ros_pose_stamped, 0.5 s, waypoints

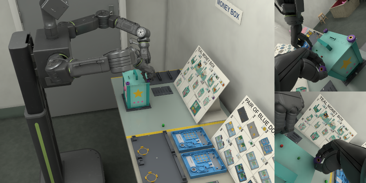R 532 -73 189, 0 0 -100, 100 -5 0, 12, tips 10 27 104, 20 53 105, 5 50 105, -8 33 50, -18 34 44. L 532 67 189, 0 0 -100, 15 99 0, 13, tips 14 -26 105, 20 -52 105, 5 -52 105, -8 -34 49, -18 -34 44. Base. Camera 198 -1426 1092, 16 80 -58, 98 -21 -2
right_pose: {position: {x: 0.5325, y: -0.0735, z: 0.1888}, orientation: {x: -0.723, y: -0.691, z: -0.001, w: 0.001}}
right_gripper: {position: 0.0121}
right_thumb: {thumb_x: 0.0104, thumb_y: 0.0269, thumb_z: 0.1045}
right_index: {index_x: 0.0198, index_y: 0.0529, index_z: 0.1047}
right_middle: {middle_x: 0.0053, middle_y: 0.0502, middle_z: 0.1051}
right_ring: {ring_x: -0.0081, ring_y: 0.0334, ring_z: 0.0496}
right_little: {little_x: -0.0181, little_y: 0.0343, little_z: 0.0444}
left_pose: {position: {x: 0.5324, y: 0.0672, z: 0.1894}, orientation: {x: 0.076, y: 0.997, z: -0.001, w: 0.002}}
left_gripper: {position: 0.0130}
left_thumb: {thumb_x: 0.0142, thumb_y: -0.0263, thumb_z: 0.1047}
left_index: {index_x: 0.0201, index_y: -0.0518, index_z: 0.1050}
left_middle: {middle_x: 0.0050, middle_y: -0.0519, middle_z: 0.1053}
left_ring: {ring_x: -0.0082, ring_y: -0.0337, ring_z: 0.0489}
left_little: {little_x: -0.0180, little_y: -0.0335, little_z: 0.0443}
base: {forward: 0.0000, left: 0.0000, turn_left: 0.000}

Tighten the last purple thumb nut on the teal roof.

right_pose: {position: {x: 0.5331, y: -0.0727, z: 0.1891}, orientation: {x: -0.749, y: -0.663, z: 0.001, w: -0.002}}
right_gripper: {position: 0.0006}
right_thumb: {thumb_x: 0.0149, thumb_y: 0.0427, thumb_z: 0.0994}
right_index: {index_x: 0.0185, index_y: 0.0458, index_z: 0.1024}
right_middle: {middle_x: 0.0050, middle_y: 0.0439, middle_z: 0.1023}
right_ring: {ring_x: -0.0082, ring_y: 0.0344, ring_z: 0.0479}
right_little: {little_x: -0.0181, little_y: 0.0352, little_z: 0.0427}
left_pose: {position: {x: 0.5308, y: 0.0661, z: 0.1896}, orientation: {x: 0.111, y: 0.994, z: -0.001, w: 0.002}}
left_gripper: {position: 0.0000}
left_thumb: {thumb_x: 0.0137, thumb_y: -0.0420, thumb_z: 0.0994}
left_index: {index_x: 0.0189, index_y: -0.0447, index_z: 0.1027}
left_middle: {middle_x: 0.0052, middle_y: -0.0442, middle_z: 0.1019}
left_ring: {ring_x: -0.0084, ring_y: -0.0346, ring_z: 0.0479}
left_little: {little_x: -0.0182, little_y: -0.0353, little_z: 0.0422}
base: {forward: 0.0001, left: 0.0000, turn_left: 0.000}
